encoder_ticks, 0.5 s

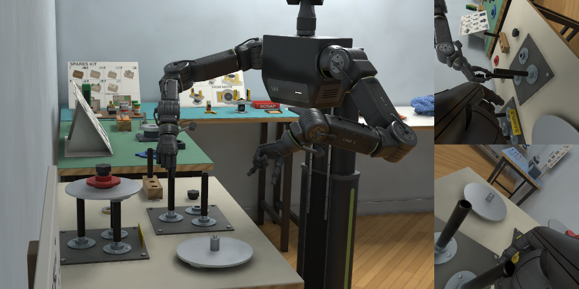R joints 74 29 -95 82 77 -39 1, 570 -27 154, 0 0 -100, 57 82 0, 7, tips 9 26 105, 18 53 105, 6 38 58, -8 34 52, -18 34 47. L joints 3 48 0 111 80 -67 -88, 481 285 201, 57 0 -82, 0 100 0, 61, tips 13 11 103, 13 -89 104, 5 -37 63, -8 -34 56, -18 -33 50. Torso joints 830. Base. Camera 1575 1510 649, -59 -78 -21, -80 60 2
2892,2373,963,2985,2921,1609,2064,7,9,26,105,18,53,105,6,38,58,-8,34,52,-18,34,47,2079,2599,2048,3316,2961,1291,1052,61,13,11,103,13,-89,104,5,-37,63,-8,-34,56,-18,-33,50,830,0,0,2048

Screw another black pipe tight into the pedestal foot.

2892,2373,963,2985,2920,1609,2064,12,17,22,105,13,57,105,6,38,58,-8,34,52,-17,34,47,2080,2599,2048,3316,2961,1291,1052,61,13,10,103,13,-89,104,5,-37,63,-9,-34,56,-18,-32,51,831,0,0,2048
